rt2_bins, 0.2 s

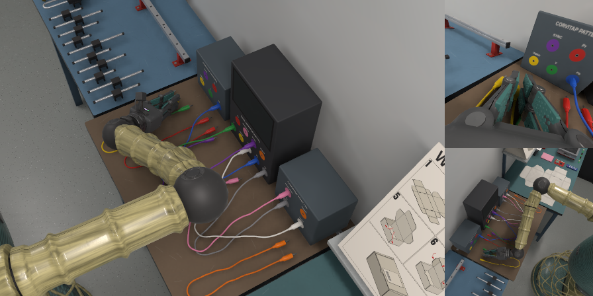R 741 239 30, 87 38 -31, 40 -92 0, 11. Camera 367 -743 1333, 27 48 -83, 87 -49 0

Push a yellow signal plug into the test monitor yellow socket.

0 130 120 145 128 128 124 255
